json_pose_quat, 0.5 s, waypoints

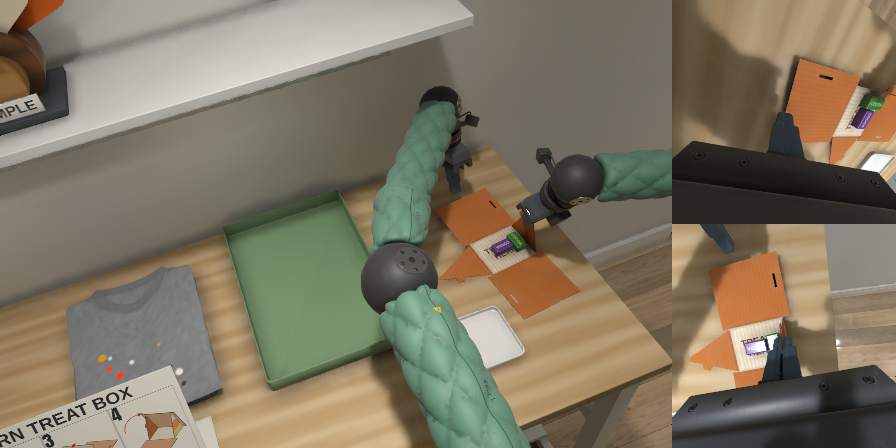R 798 -134 882, 44 4 -90, 8 -100 0, 1. L 976 -56 850, -24 -7 -97, -96 -9 25, 0. Base. Camera 114 452 1847, 65 -16 -74, -36 -93 -11
{"right": {"position": [0.798, -0.134, 0.882], "rotation": [0.010, -0.973, -0.039, -0.228], "gripper": 0.001}, "left": {"position": [0.976, -0.056, 0.850], "rotation": [0.108, 0.733, -0.668, -0.067], "gripper": 0.000}, "base": [0.000, 0.000, 0.000]}

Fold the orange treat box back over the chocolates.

{"right": {"position": [0.797, -0.133, 0.882], "rotation": [0.010, -0.973, -0.040, -0.227], "gripper": 0.000}, "left": {"position": [0.980, -0.055, 0.841], "rotation": [0.076, 0.731, -0.674, -0.069], "gripper": 0.001}, "base": [0.000, 0.000, -0.001]}
